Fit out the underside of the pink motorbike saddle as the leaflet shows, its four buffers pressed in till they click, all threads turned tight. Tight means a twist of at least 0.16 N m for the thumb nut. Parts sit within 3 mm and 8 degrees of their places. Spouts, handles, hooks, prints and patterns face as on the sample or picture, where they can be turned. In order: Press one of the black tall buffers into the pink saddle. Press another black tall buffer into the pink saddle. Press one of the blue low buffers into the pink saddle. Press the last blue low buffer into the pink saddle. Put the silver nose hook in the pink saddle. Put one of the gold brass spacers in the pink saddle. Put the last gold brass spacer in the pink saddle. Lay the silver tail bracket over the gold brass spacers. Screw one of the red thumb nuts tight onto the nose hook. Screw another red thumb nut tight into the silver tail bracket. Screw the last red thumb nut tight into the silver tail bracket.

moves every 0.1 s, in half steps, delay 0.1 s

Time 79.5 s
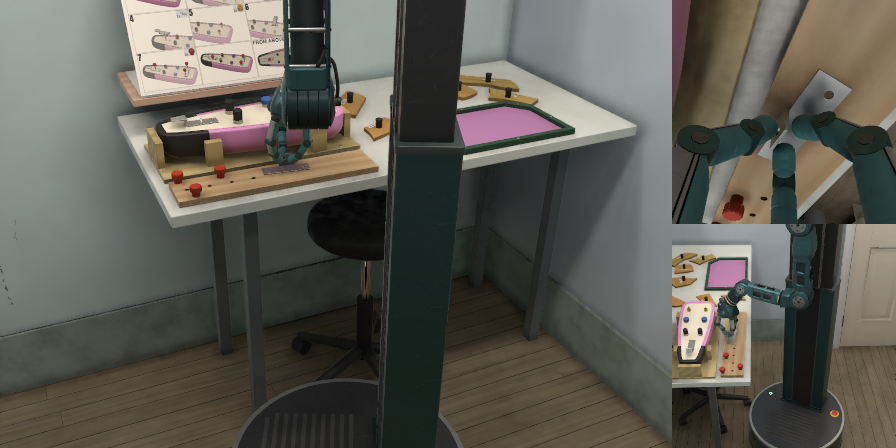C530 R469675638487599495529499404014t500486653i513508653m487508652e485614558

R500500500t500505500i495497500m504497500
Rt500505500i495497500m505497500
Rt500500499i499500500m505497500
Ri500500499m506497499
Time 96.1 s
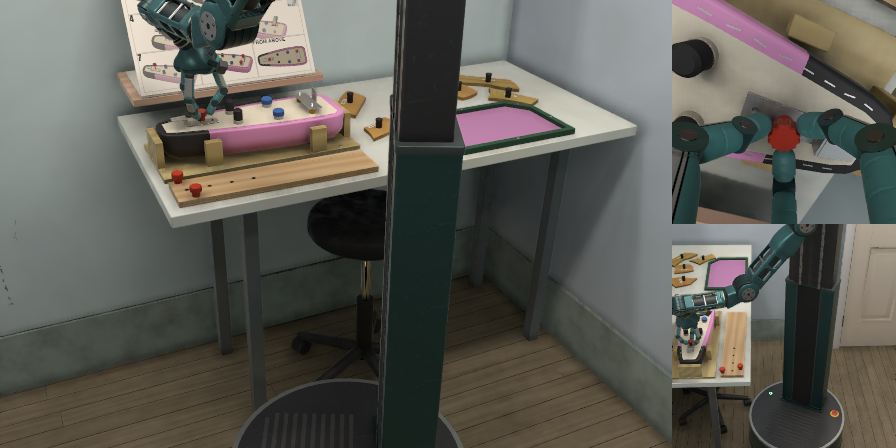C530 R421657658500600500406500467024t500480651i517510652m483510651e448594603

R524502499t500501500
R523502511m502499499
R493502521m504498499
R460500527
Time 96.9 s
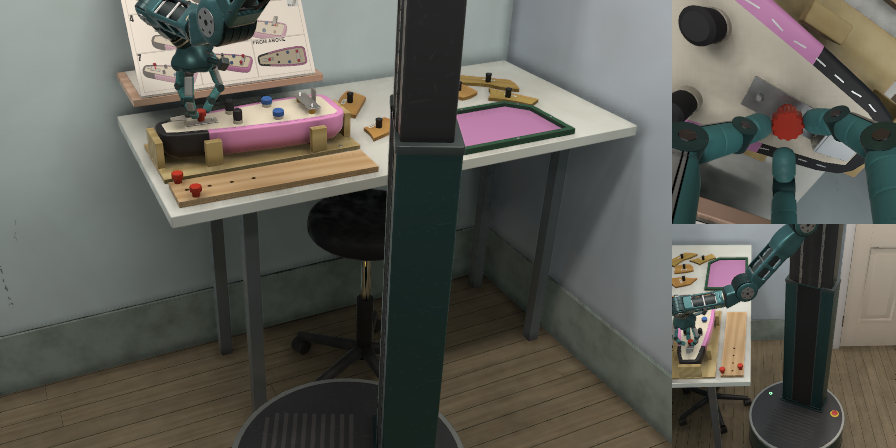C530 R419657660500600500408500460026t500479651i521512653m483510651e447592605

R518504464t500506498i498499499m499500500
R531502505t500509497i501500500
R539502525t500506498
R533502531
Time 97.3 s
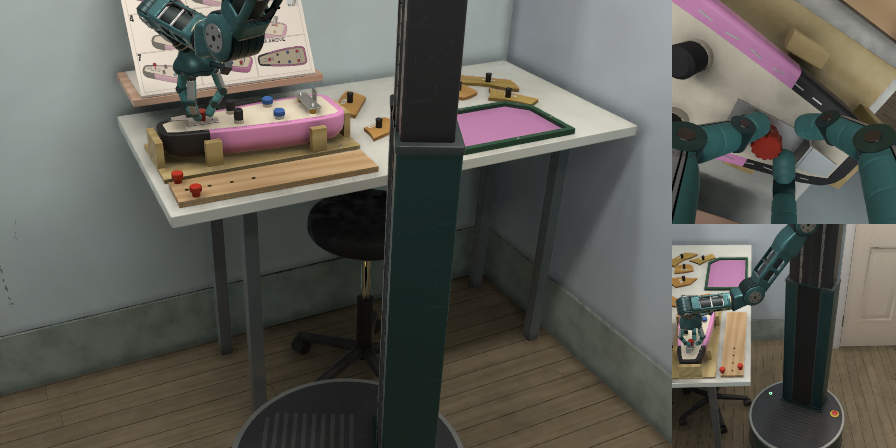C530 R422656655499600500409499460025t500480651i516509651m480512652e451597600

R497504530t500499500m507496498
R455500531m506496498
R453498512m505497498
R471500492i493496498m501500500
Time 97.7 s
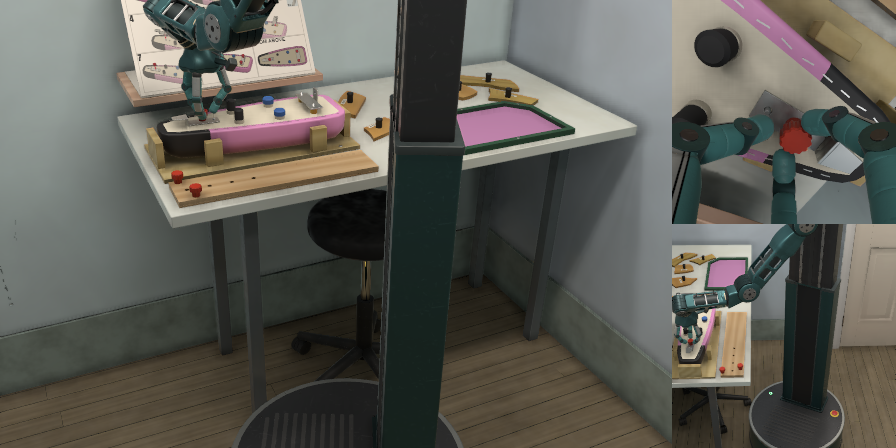C530 R422657661500600499408499460027t500482650i523513653m483510652e448592605

R489502459i493496497m499501500
R501502439i495497498
R522504463t500505499i498499499
R533504499t500511497i501500500
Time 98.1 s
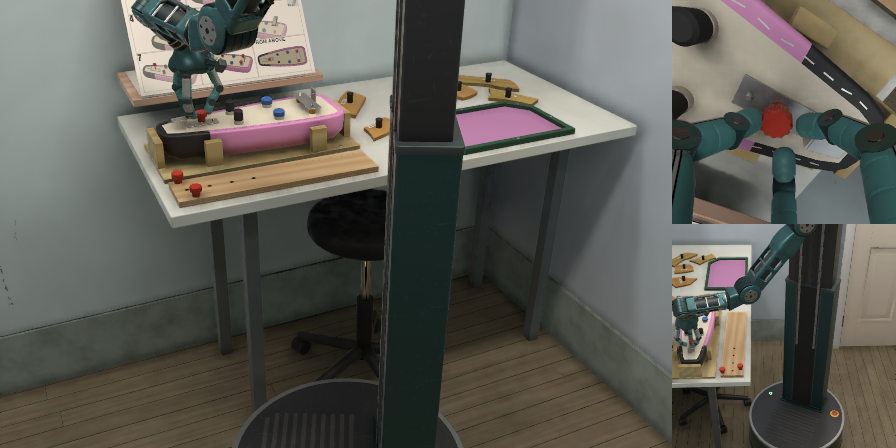C530 R419656656500600501408500460028t500472653i516509651m483510651e448595601

R536502523t500508497
R532502529t500506498
R495504531t500501500m506497499
R457502530t500498501m506496498
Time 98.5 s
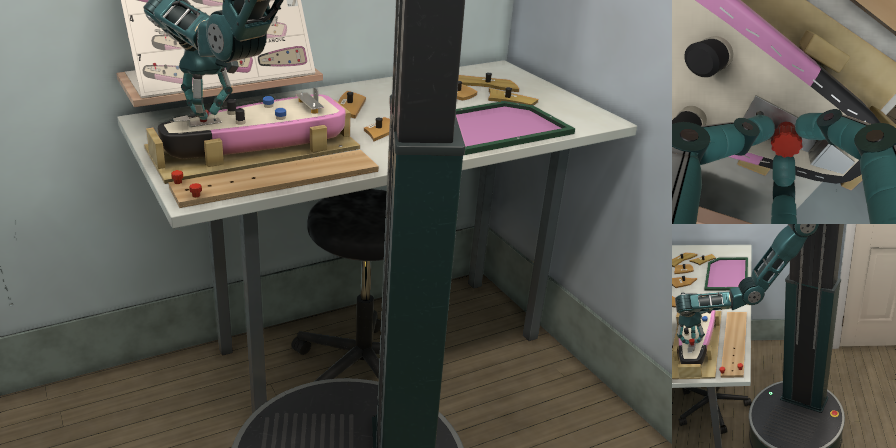C530 R425657658499600500409500460024t500483650i517510651m478513652e452597601

R455498513t500497501i499499500m505497499
R474500493i494497499m501500500
R489502459i494496498
R500502437t500502499i495497498m498501500
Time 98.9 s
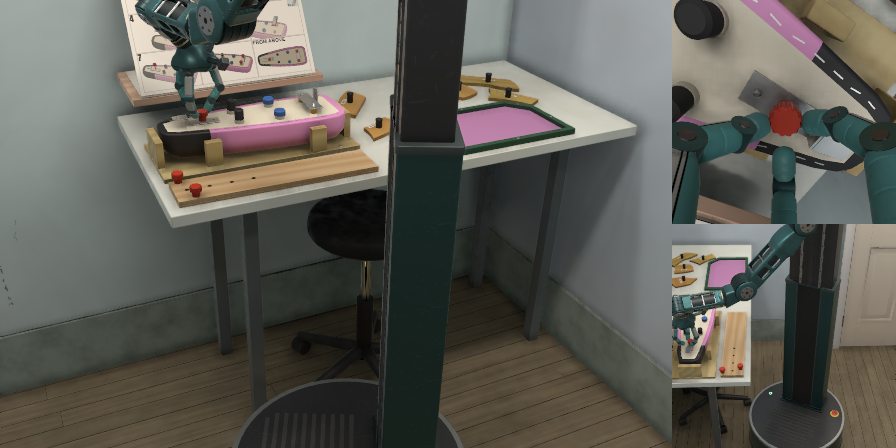C530 R419657661500600500408500460025t500478652i520511652m484509651e446591605

R522504463t500505498i497499499
R536504500t500511496i501500500
R536502524t500509497
R532504529
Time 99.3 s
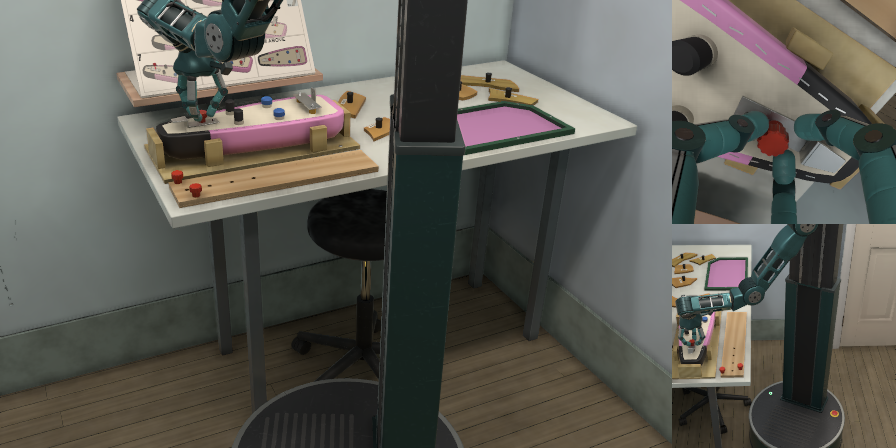C530 R422657655499600500409499460025t500479651i516509651m480512652e451597600

R495504531t500500501m506497498
R454502529t500498501m506496498
R453498512t500497501m505497499
R473500491i494496498m501499500
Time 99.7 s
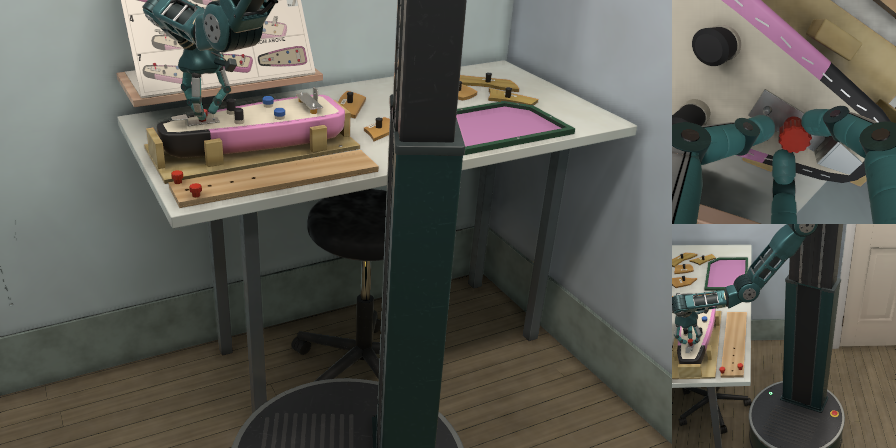C530 R421657661500600499408499460026t500482650i523513653m482510651e448592605

R490502458i494496498m499501501
R502502437i497498499
R523502464t500505498i499499500
R534504501t500512496
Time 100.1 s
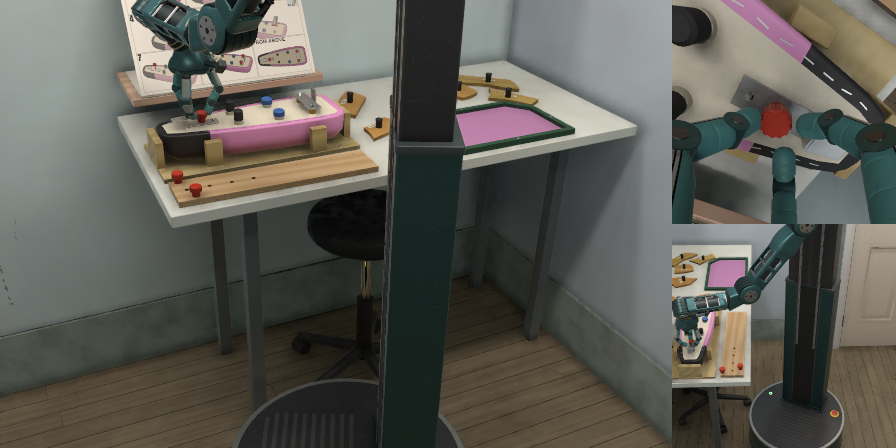C530 R419657656500600501408500460029t500471654i517510651m483510651e448595600

R536502524t500509497i501500500
R532504529t500505498
R495504531t500501500m505497498
R454500529t500498501m506497497
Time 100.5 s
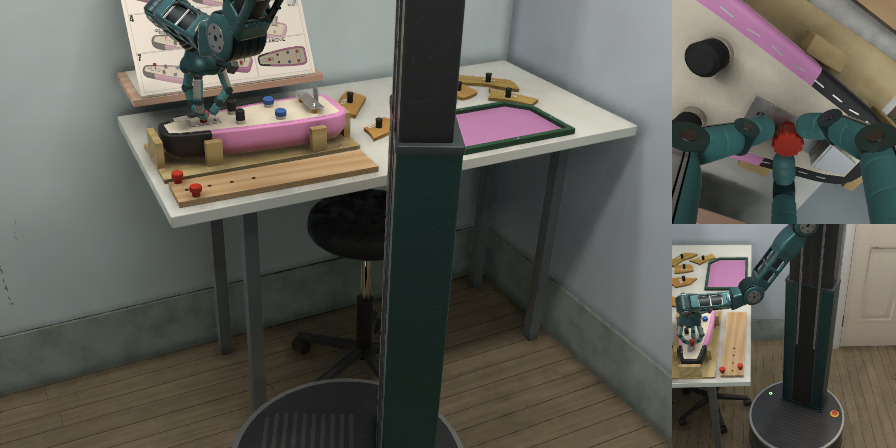C530 R425657658499600500408500460024t500483650i517510651m479512653e452597601

R453498512t500497501i498499500
R475500490i494496499m501500500
R492502457i494496498
R501502439t500502500m499501501
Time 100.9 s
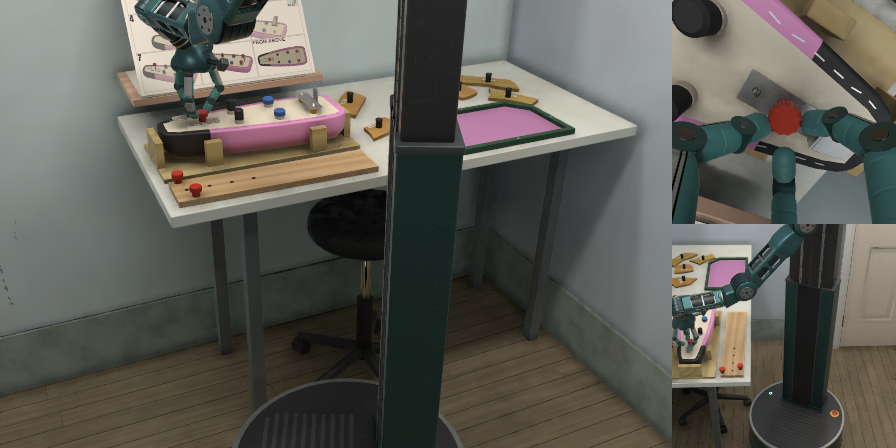C530 R418657661500600500408500460025t500479651i519511652m484509650e446591605

R522502463t500505499i499499499
R529504499t500511497
R512502521t500509497
R497502521t500506498i501501501
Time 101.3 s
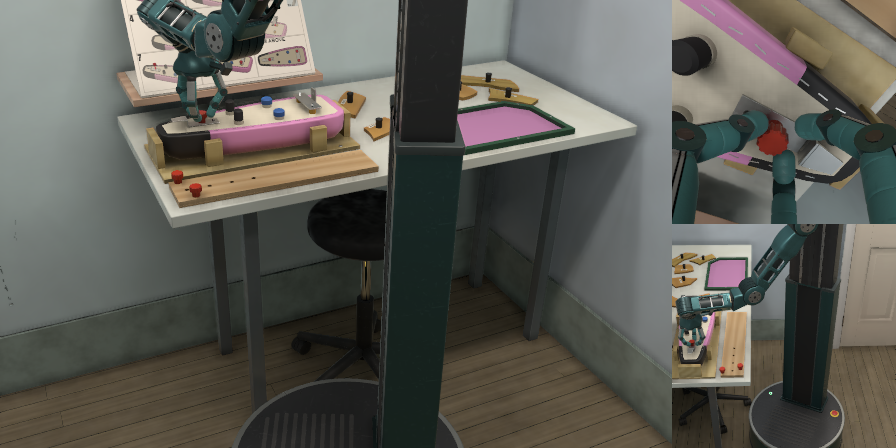C530 R422657655499600500409499460025t500479652i516509651m480511652e450597600

R491502513m503498499
hold
Rm503498499
Rt500505498
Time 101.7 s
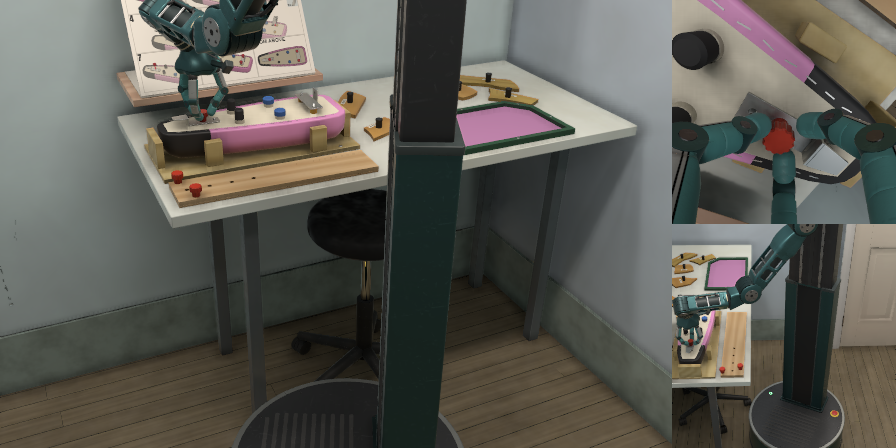C530 R422657658500600499408500460024t500480651i517510652m481511652e449595602

R499500503
R522502509
R539502516t500505497m504498498
R507502523
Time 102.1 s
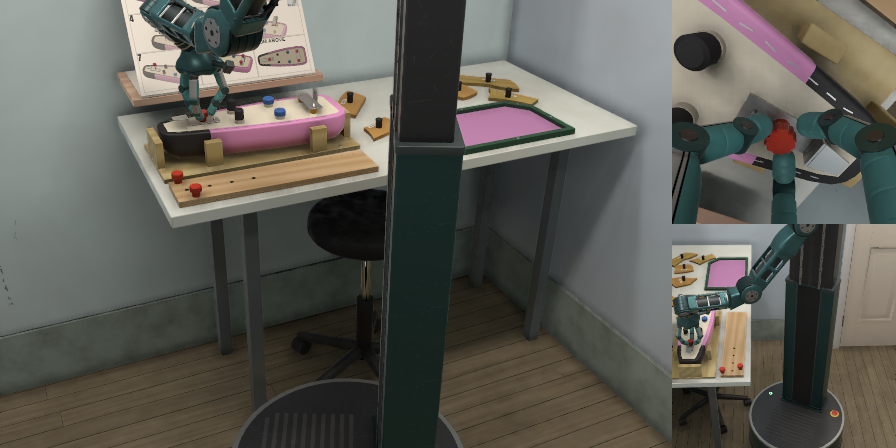C530 R423657658499600500408499460024t500483650i517510652m480511652e450596602

R460500527t500497501
R453498514t500496502i497498498m504498498
R472498494t500496502i491495497m500500501
R492502461i490494496m498501501
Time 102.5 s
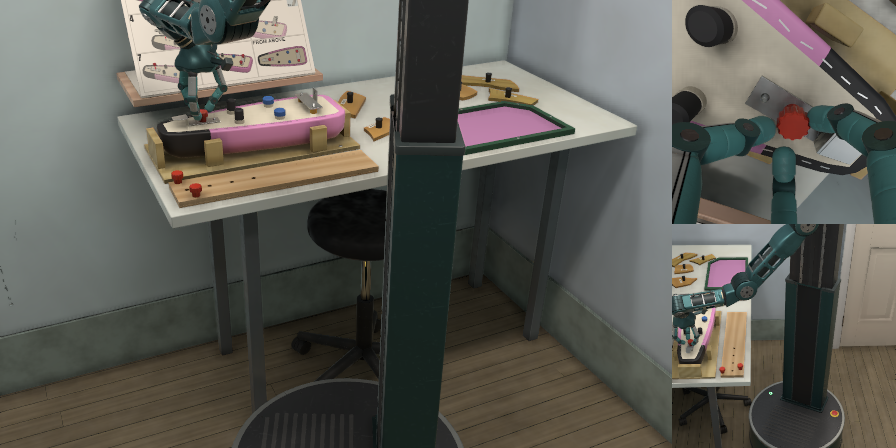C530 R420657662500600499408499460026t500483650i524514654m485509650e446590606

R504502440i493496497
R523502466
R537502502t500508498i499500500
R539502525t500506498i502501501
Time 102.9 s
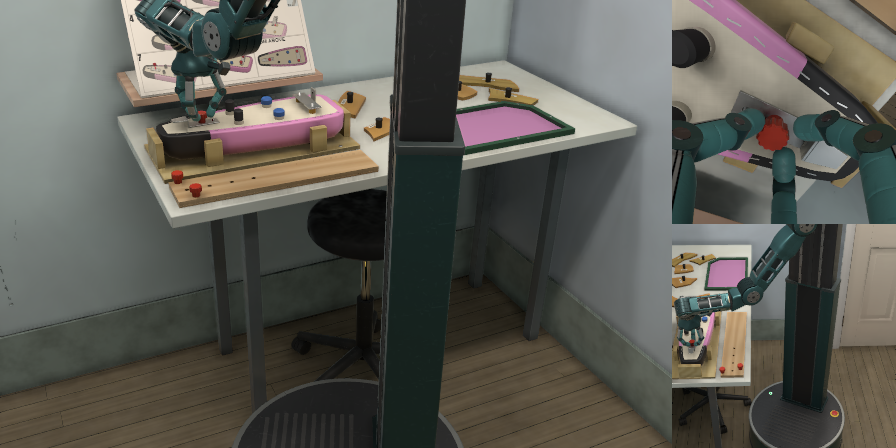C530 R421657655500600500408500460024t500477652i515508650m482510652e450597600

R533504526t500502500
R493504530t500499500i502501501m505497498
R453500532m505497498
R453498514m502499500
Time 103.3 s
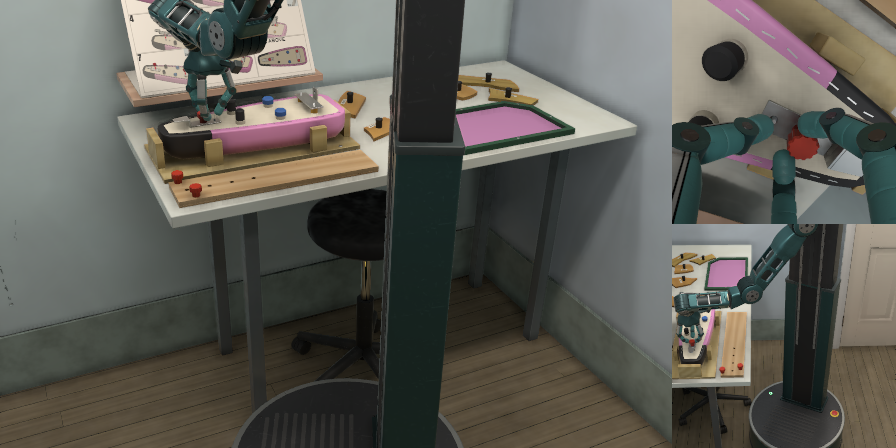C530 R425658661500600500408500460024t500482651i518511652m481511652e451595603

R471500494i491495497
R490502461i489494496m499501500
R503500443i492495497
R524502468t500503499
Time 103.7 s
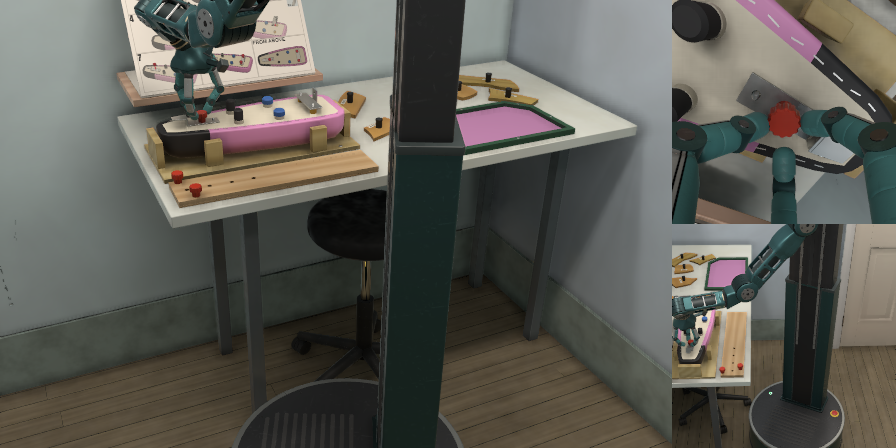C530 R419657659500600500408500460026t500478652i519511652m483510651e447593603

R537504502t500509497i500500501
R538502524t500506498i502501501
R532502529m503498500
R494502532t500499500i502501500m506497498
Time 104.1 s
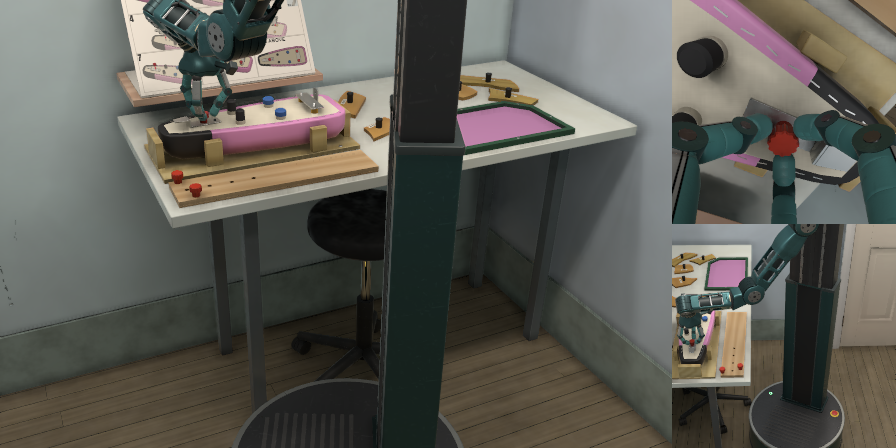C530 R424657657499600500409499459025t500481650i515509651m478513652e452597601

R453500532m506497499
R453498514m502499499
R466498494i492496498
R482500464i489494496
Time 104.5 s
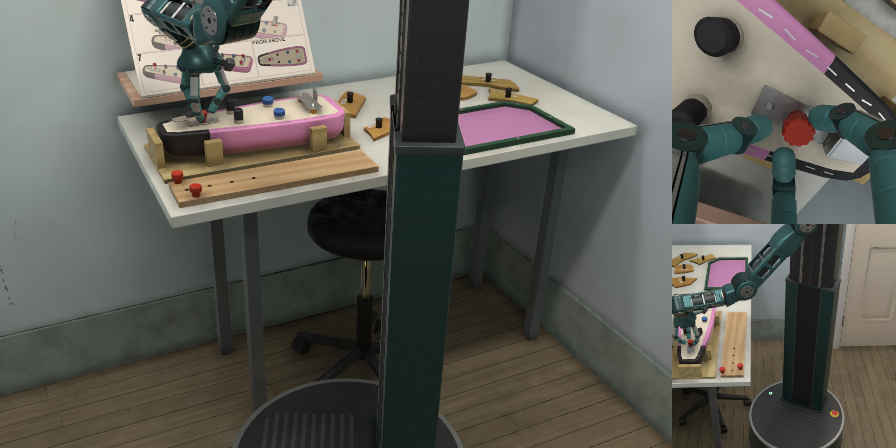C530 R421658662500600499408499460029t500481650i526515654m484510651e447591606

R497502444i491495497
R522502467m499500501
R537504498t500509498i499500500
R519498515t500508498i502501501
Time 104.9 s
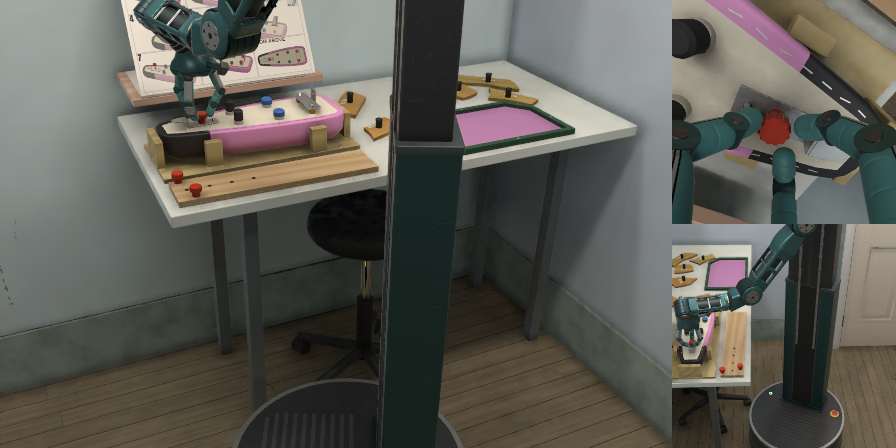C530 R421658656500600500408500460024t500475652i515508650m483510651e450596600

R497500517t500502500i503502501m502499499
R491502513
Rt500499500m503498498
hold
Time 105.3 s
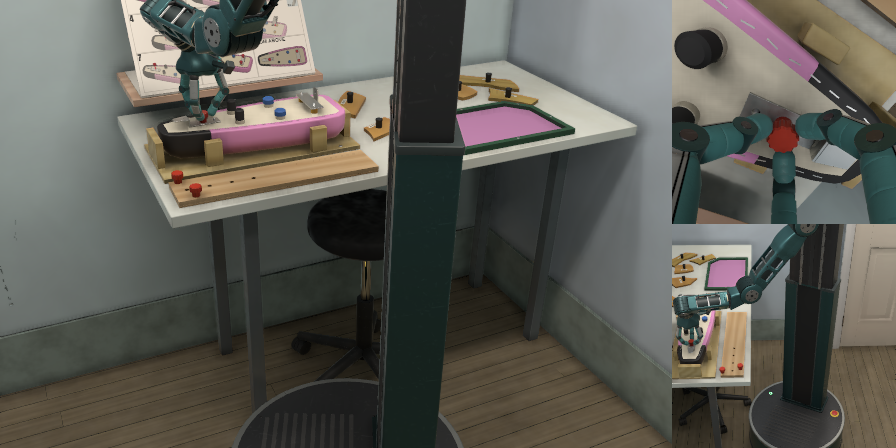C530 R422658658500600500408500460024t500481651i517510651m481511652e450595602

hold
R499498498
hold
R500500500t500501499
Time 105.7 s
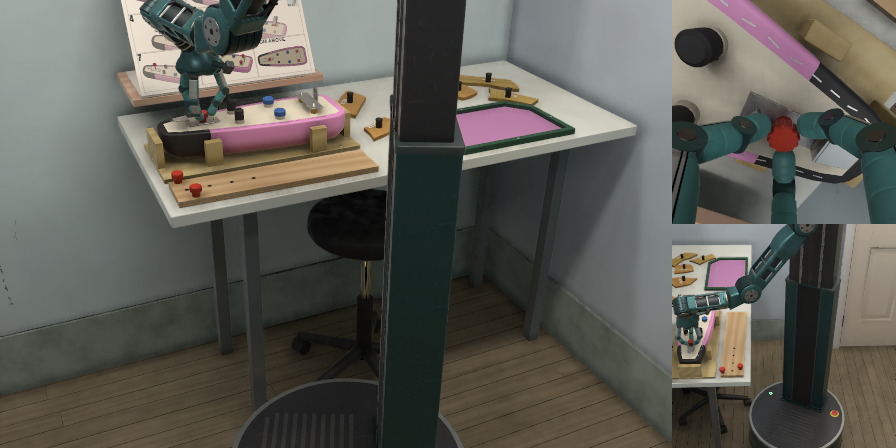C530 R422658659500600500408500460024t500480651i518510651m482510651e449595602

hold
R499500498500478500500
R499500498500438500500t500502500
R499500498500410500500
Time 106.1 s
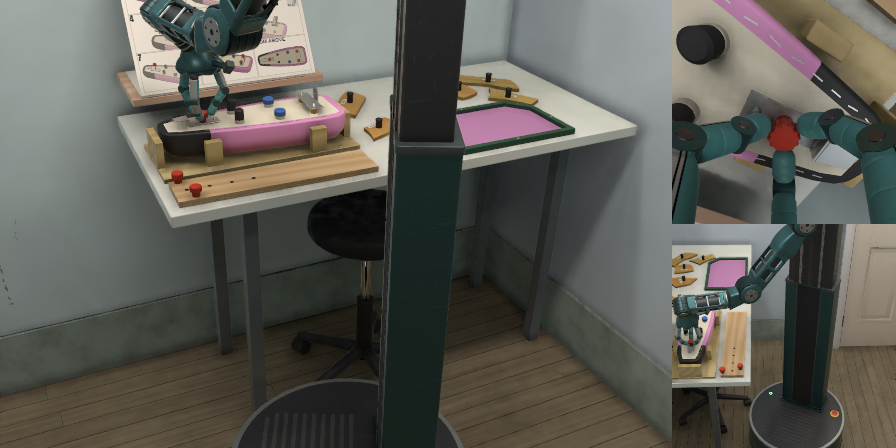C530 R422658659500600500411500455024t500480651i518510651m483510651e450595602

R499500498500402500500m500500501
R499500498501400502500
R500500500501400502500t500502499
R500500500500400500500
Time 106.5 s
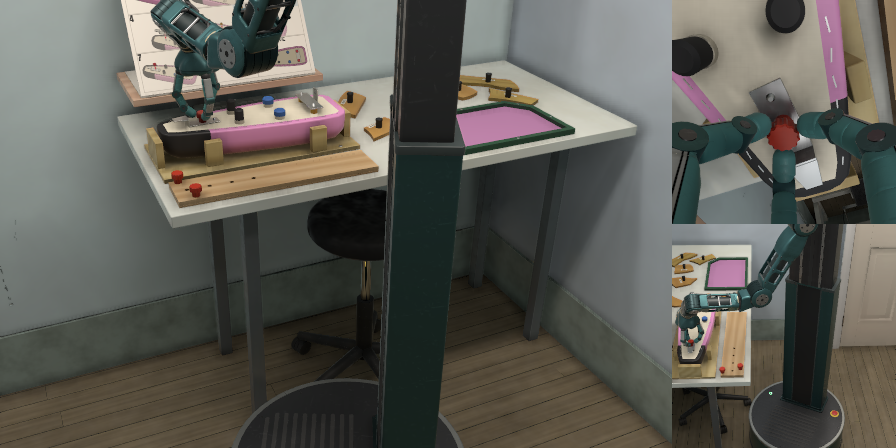C530 R422658659500600499461499408024t500480651i518510651m483510652e458603593

R502502499502402499500
R502502499503424501500t500504499i494496498m507496497
R500502500501462502500t500515493i479488488m522488487
R500502500t500525485i468481475m533481474
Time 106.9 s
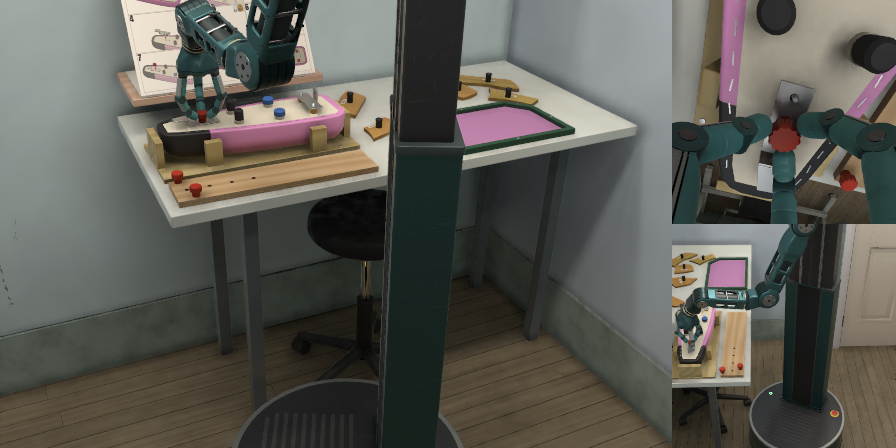C530 R422658659500600500528500404022t500481651i517510651m483510652e465607589

Rt500527483i466480472m535480471
Ri467481473
hold
R500500500499524498500m534481472
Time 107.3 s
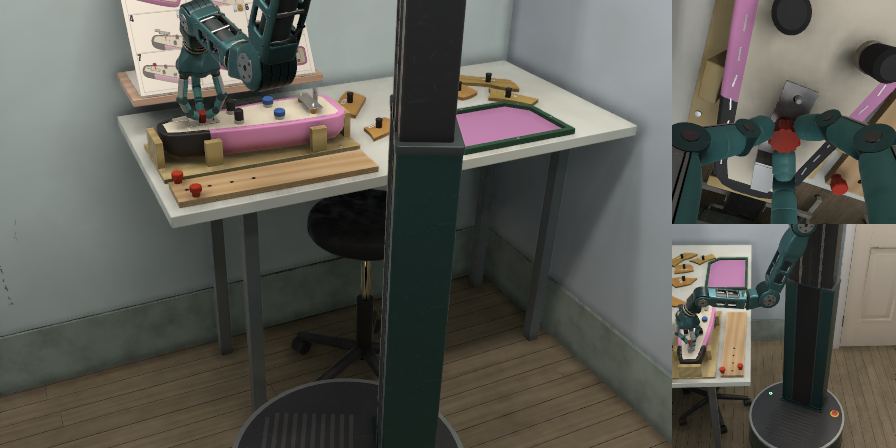C530 R422658659500600500532500405018t500483650i515509650m485509651e466607589

R502500499499568498500
R500500500500598500500t500524486i470482477m531482476
R500500500500608500500i469482476m532481475
R499500498500610500500t500526484i467481473m534480472
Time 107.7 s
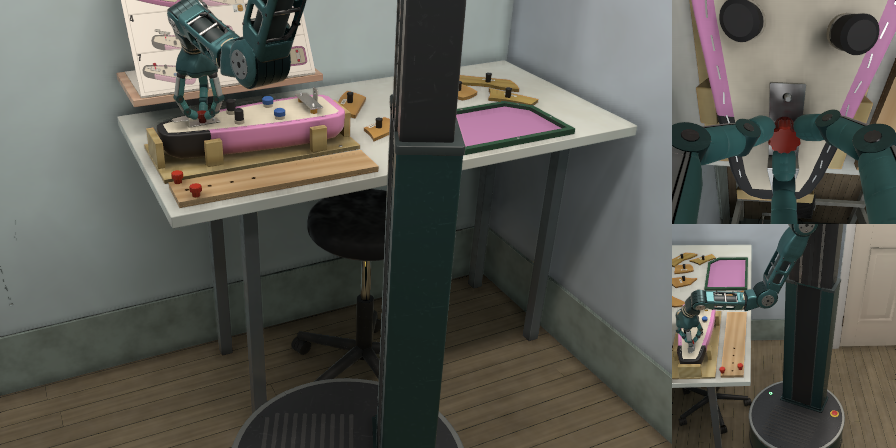C530 R422658659500600499490499400018t500483650i515509650m485509651e462605590

R499500498500612500500i467481474
R498500501500612500500
R498500501499612498500
R500498500499588498500
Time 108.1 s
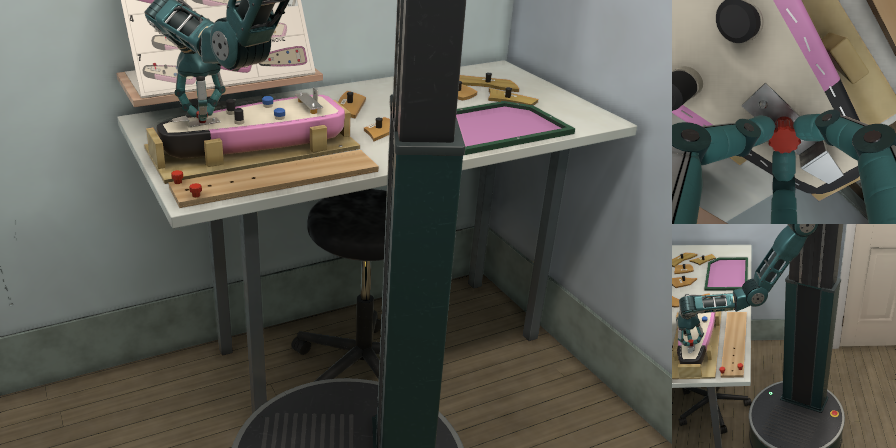C530 R422658659499600500421499439018t500483650i515509650m485509651e452598599

R502498499499546498500
hold
hold
R501498497t500520489i474485482m527484481
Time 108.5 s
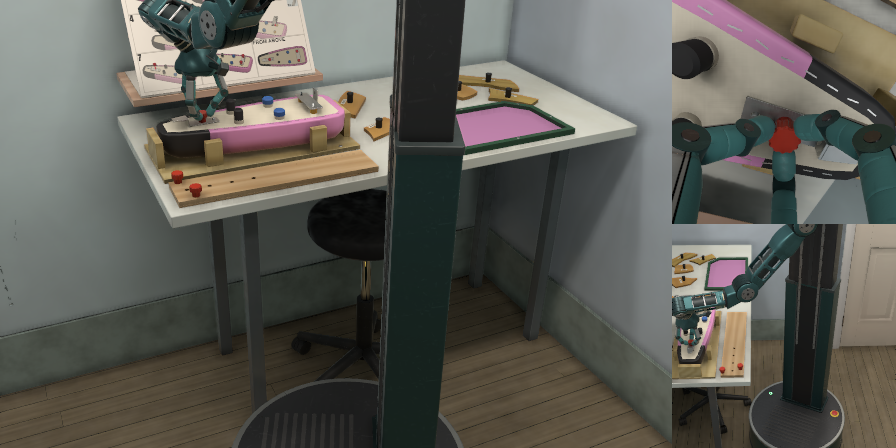C530 R422658659500600500404500472018t500483650i515509650m485509651e448592605

Rt500507497i491494495m510494495
Rt500499500i501500500m500500501
R501498497t500499500m499500500
Rt500499500i501501500m499501500
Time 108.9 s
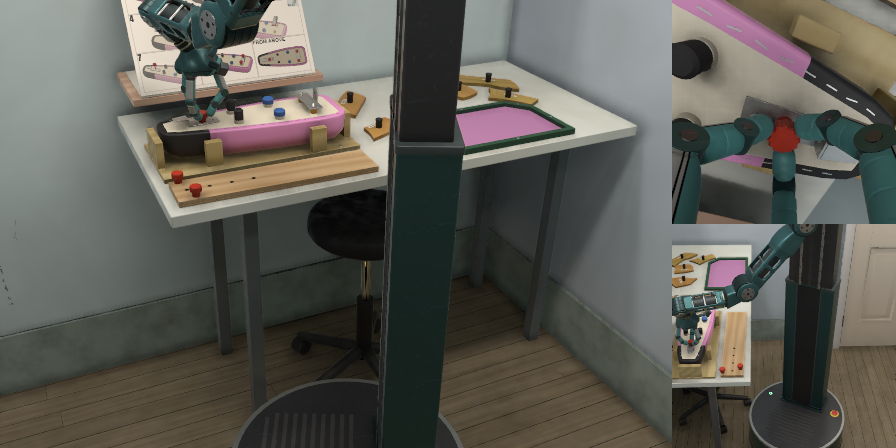C530 R422658659500600500404500473021t500481651i516509651m484509652e448592605

R502496499t500499499i501501500
R499484498500500500500m500500499
R498474492501496502500
R493478472501482502500
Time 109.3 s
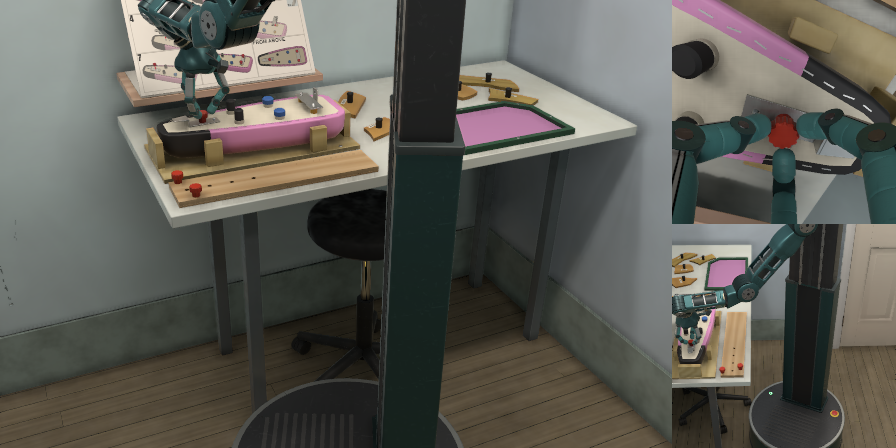C530 R422656658500600500404500474024t500480650i517510651m482510651e448592605

R489490450500470500500t500498501i502501500m497502500
R484508427502464499500t500497502i503502501m496502501
R481522411500466500500t500496502i504502501
R480532405500470500500m498501501
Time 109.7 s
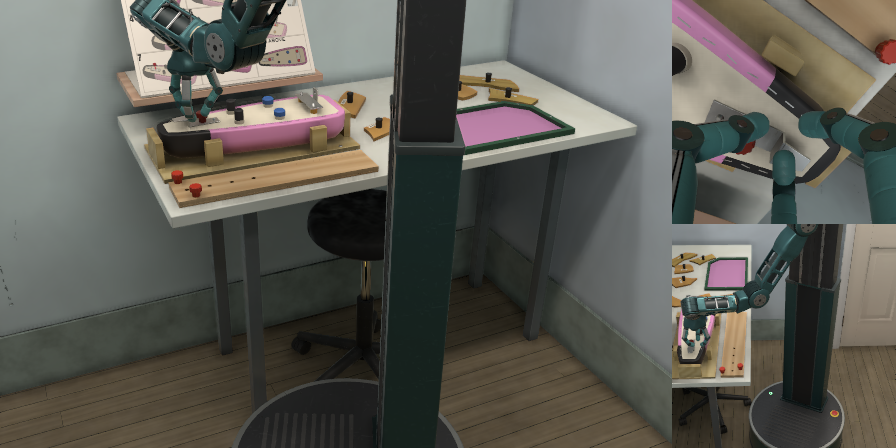C530 R419655646500600500412500453029t500478651i519511651m480511651e451600595

R481536407500474500500t500498501i502501501
R483538410500474500500m499501501
R484538417498474501500
R486530436497480499500
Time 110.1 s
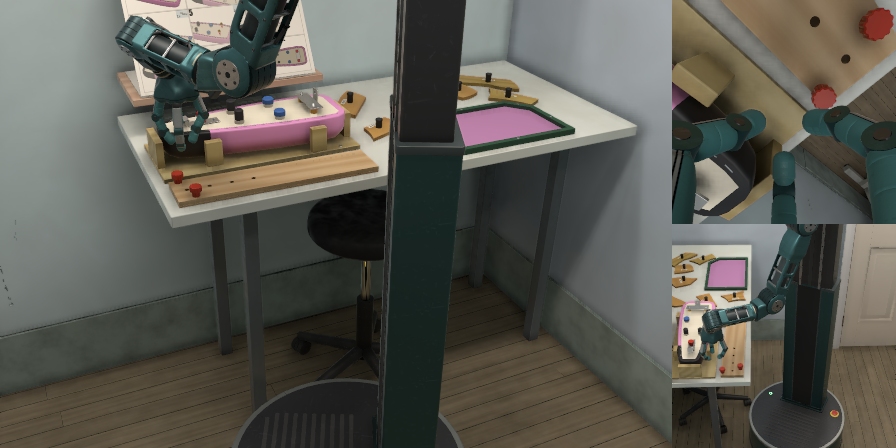C530 R415663626500600501423500436033t500475652i522513652m479512652e457607581

R490520456498486501500
R494512478
R499506494500498500500
hold
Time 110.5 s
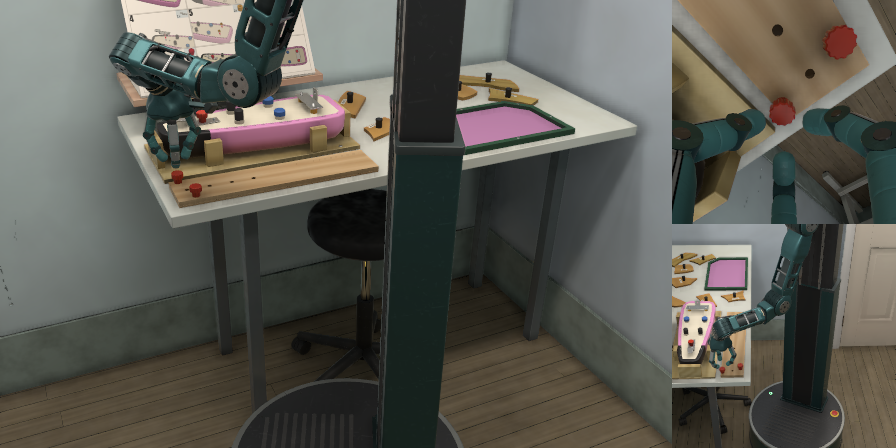C530 R413667618499600500429500430034t500475652i522513652m478513653e460609575

hold
R501512502
R503526501
R503532501
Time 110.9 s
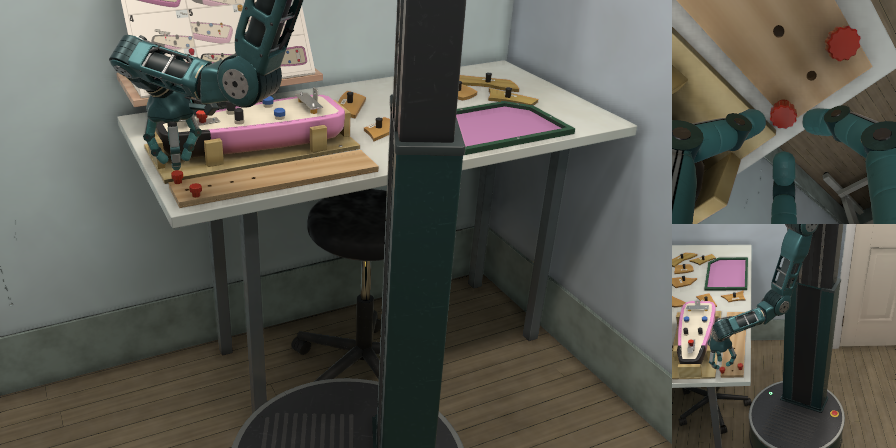C530 R413669618500600500429500430034t500475652i522513652m478513653e459609575

R503532501t500502500i498499500m503498500
R501528502t500505500i496498500m505497500
R500522500
R500512500t500505500i496498500m505497500
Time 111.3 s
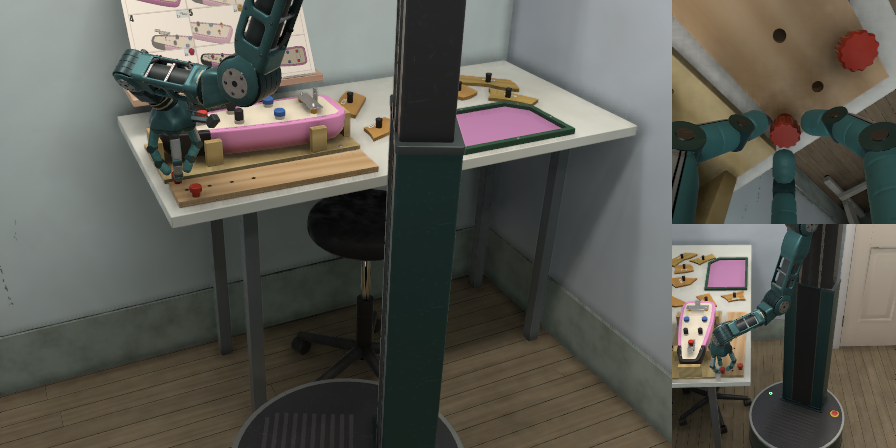C530 R414675618500600500429500430028t500478652i520511652m481511653e459609576

Rt500505500i496498500m505497500
Rt500505500i496497500m505497500
Rt500506497i492495496m508495495
Rt500517490i477487485m523487484
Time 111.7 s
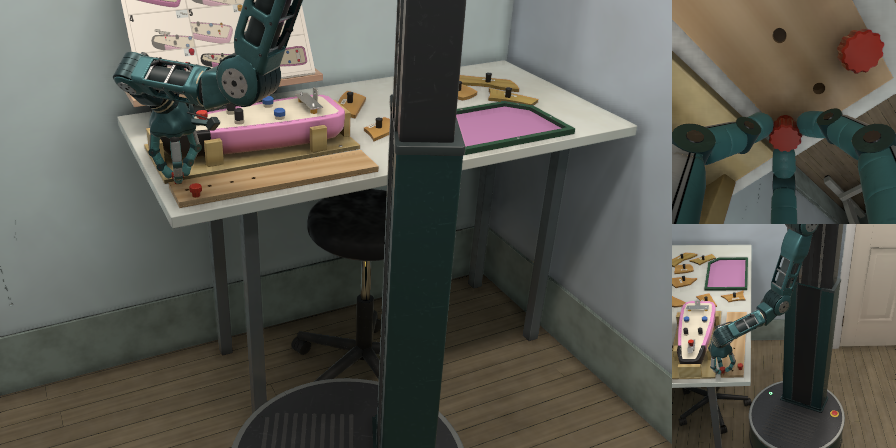C530 R414676618500600500429500430022t500482653i518510653m484509654e459608576

Rt500528482i465480472m535480471
Rt500530480i464479469m537479468
Rt500529481
R500496500
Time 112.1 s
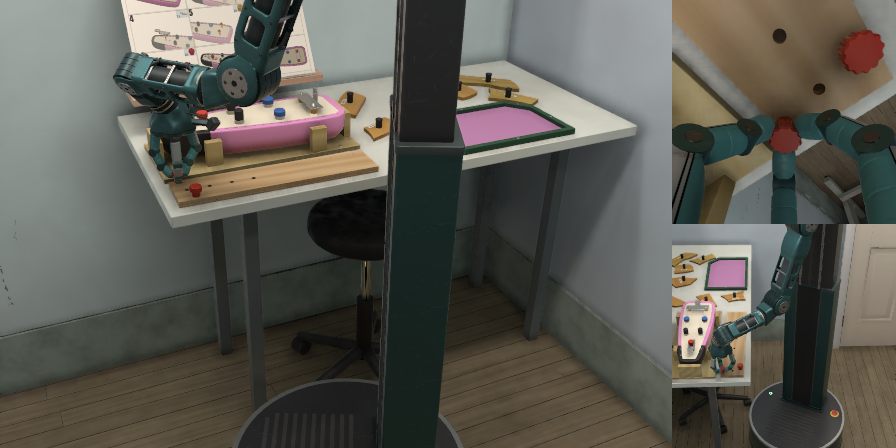C530 R414676618500600500429500430018t500484651i516509651m486508652e459609576

R500478500t500528482i465480471
R504456503
R514434515500498500500
R527424531500496500500
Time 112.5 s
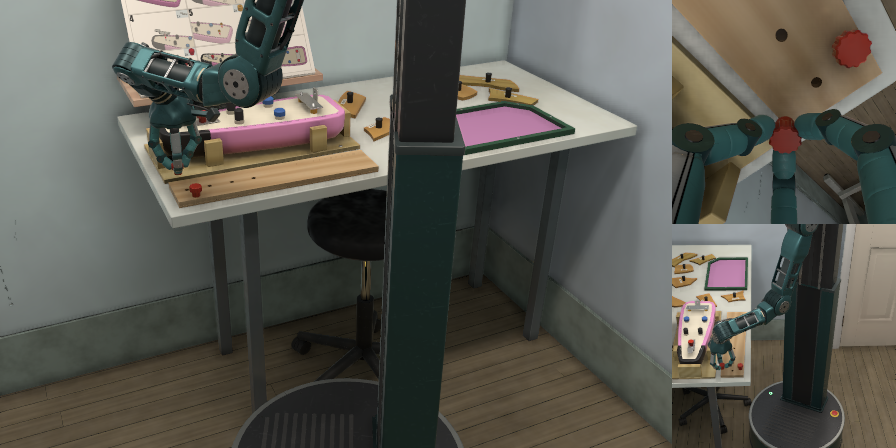C530 R414669619500600500429500430018t500484651i516509651m486508652e460609575

R542430549497492499500
R552442561499490498500
R559456569500490500500
R563464574500490500500
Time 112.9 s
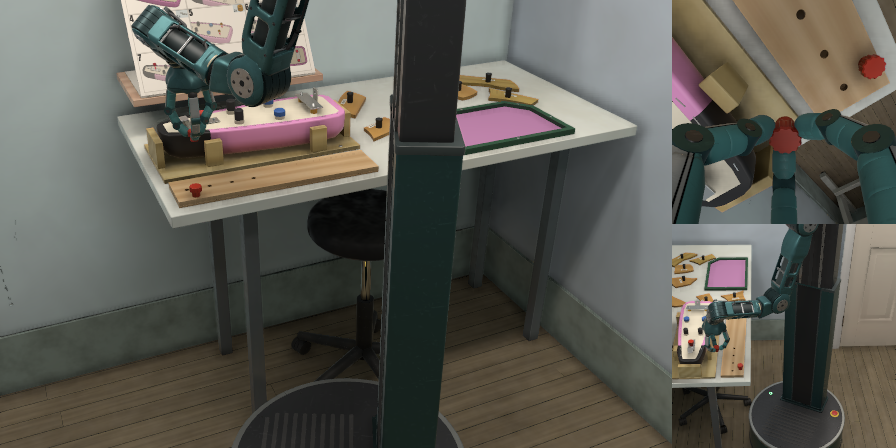C530 R424655630500600500433499425018t500484651i516509651m486508652e463609578

R564472576502490499500
R564476576502490499500
R567482577502488499500
R567486577502488499500
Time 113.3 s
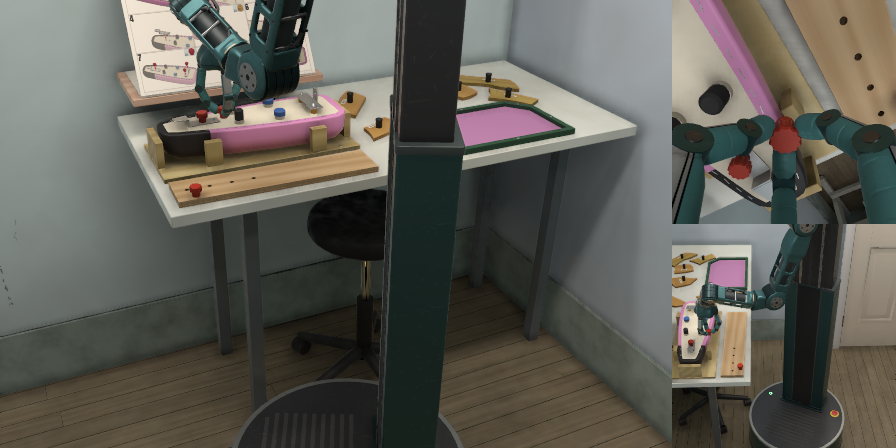C530 R438649647500600499439499421018t500484651i516509651m486508652e467609583

R566488579502490499500
R566490579500490500500
R567494577500488500500
R567496577502488499500
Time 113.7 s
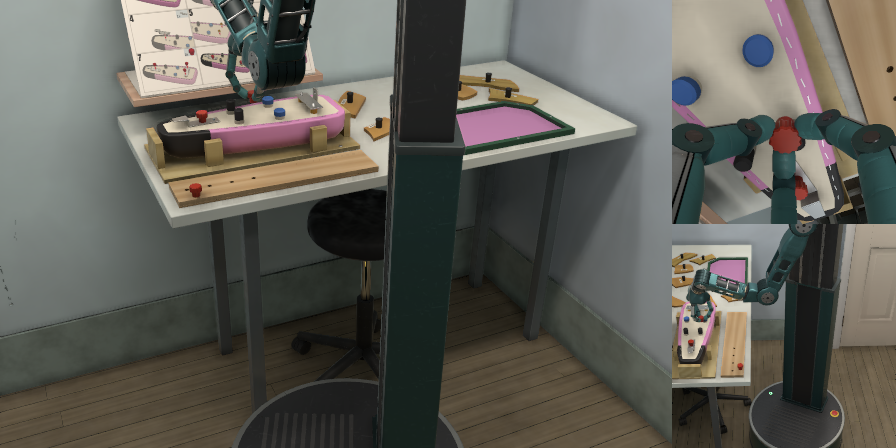C530 R452647664500600499446499416018t500484651i516509651m486508652e470607591

R567496578502490499500
R567498578502490499500
R564500576502488499500
R560502573502488499500
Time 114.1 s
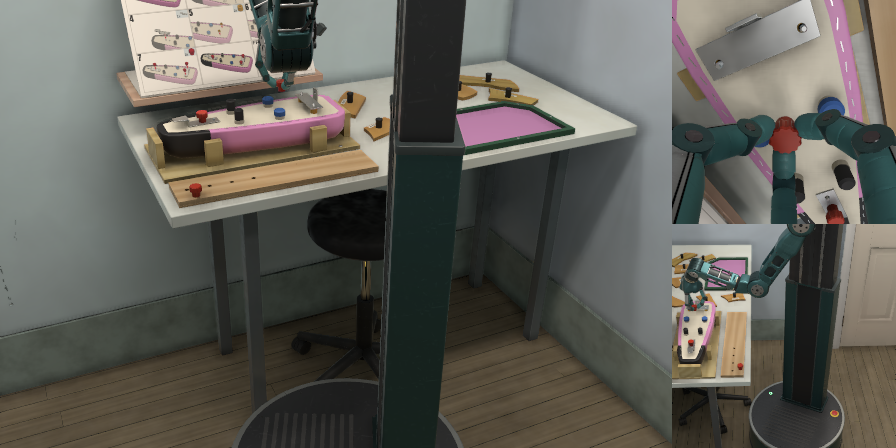C530 R467647681500600499454499411018t500484651i516509651m486508652e474603602

R548502557503492501500
R535500539503496501500
R515500517502498499500
R504500505
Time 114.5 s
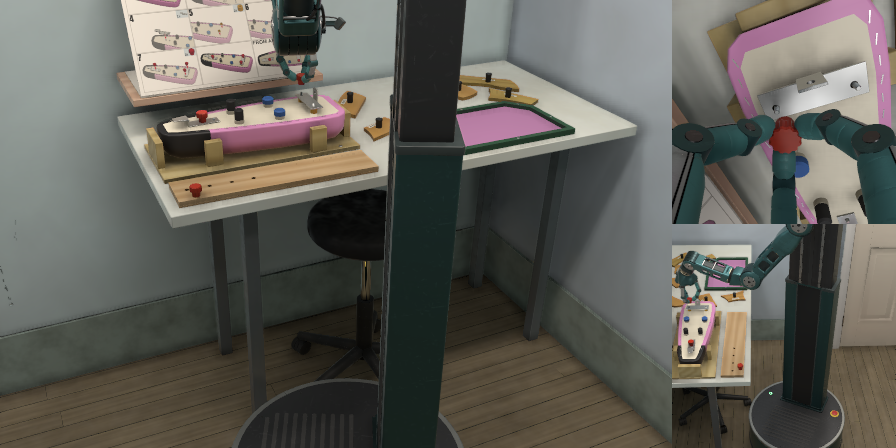C530 R477647692500600500458499409018t500484651i516509651m486508652e478598611

hold
hold
R497514504
R495528507
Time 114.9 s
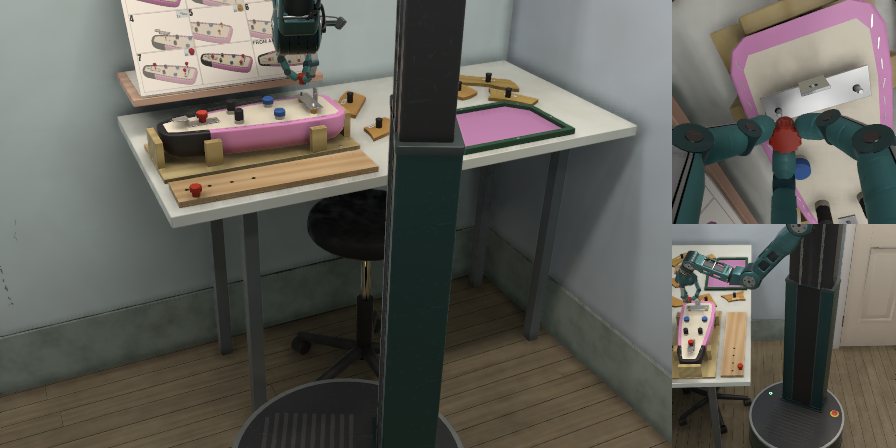C530 R477647692500600500459500409018t500484651i516509651m486508652e478598611

R495528507
R497520504
R500516500
R499514498500506500500
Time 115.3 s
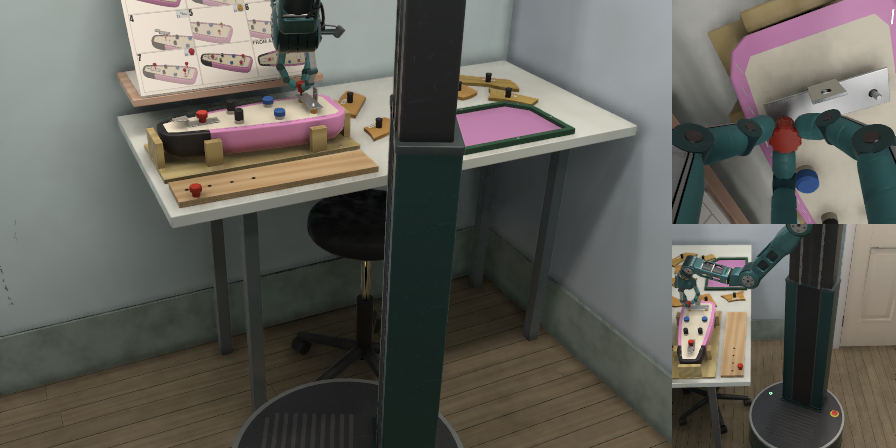C530 R476653693500600500459500409018t500484651i516509651m486508652e478597612

R501508497500540500500
R500502500500578500500
R500504500500596500500
R500502500500598500500
